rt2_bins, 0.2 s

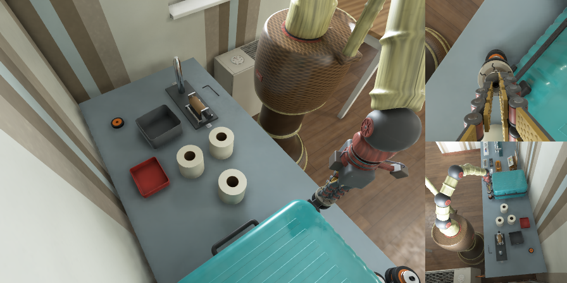R 283 595 217, 0 0 -100, 57 82 0, 8. Base. Camera 652 736 828, -17 -54 -83, -95 32 -2

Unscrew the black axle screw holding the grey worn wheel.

0 129 130 128 127 129 218 254 128 128 128
